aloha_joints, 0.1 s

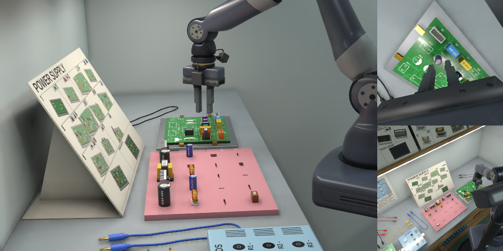R joints -3 35 83 0 62 90, 528 22 60, 0 0 -100, -100 -5 0, 24. Torso joints 455. Camera -205 1293 453, 50 -81 -29, -85 -52 -3
[-0.045, 0.607, 1.445, 0.002, 1.084, 1.565, 0.21, 0.455]

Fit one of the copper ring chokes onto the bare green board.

[-0.111, 0.549, 1.474, 0.002, 1.114, 1.597, 0.21, 0.455]
